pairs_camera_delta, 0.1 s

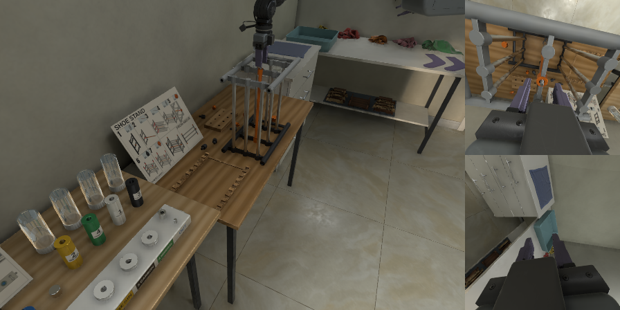R 1103 -956 1853, -68 6 73, -41 -86 -31, 40. L 125 -406 1214, 0 78 62, -46 55 -70, 46. Base. Camera 862, 0 -78 -62

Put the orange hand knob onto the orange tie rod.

L: position x=+3 y=-26 z=-9 rotation rx=+0.4 ry=+0.5 rz=+0.3 | base forward=+0 left=+0 turn_left=+0.0
